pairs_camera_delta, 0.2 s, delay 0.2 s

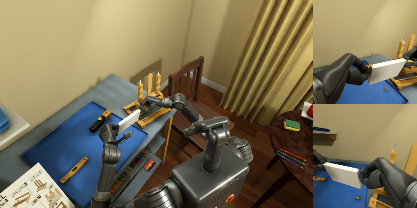R -84 38 1259, -71 66 25, -65 -75 14, 0, tips 15 40 124, 23 48 124, 6 49 125, -10 41 60, -21 40 54. L -212 131 1156, 20 0 98, 65 74 -14, 0, tips 14 -40 124, 23 -48 124, 6 -49 125, -10 -41 60, -22 -41 55. Base. Camera 1137, 7 -69 -72

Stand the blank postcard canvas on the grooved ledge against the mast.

R: position x=-3 y=+3 z=-4 rotation rx=+0.1 ry=-0.3 rz=-0.2 thumb thumb_x=+0 thumb_y=+3 thumb_z=-1 index index_x=+1 index_y=+2 index_z=+1 middle middle_x=+0 middle_y=-1 middle_z=+0 ring ring_x=+0 ring_y=+0 ring_z=+0 little little_x=+1 little_y=-1 little_z=+1 | L: position x=+1 y=+0 z=+0 rotation rx=+0.1 ry=+0.2 rz=+0.1 thumb thumb_x=+0 thumb_y=-4 thumb_z=-1 index index_x=+1 index_y=-2 index_z=+0 middle middle_x=+0 middle_y=+2 middle_z=-1 ring ring_x=+0 ring_y=+0 ring_z=+0 little little_x=+0 little_y=+0 little_z=+0 | base forward=+1 left=-3 turn_left=-0.2
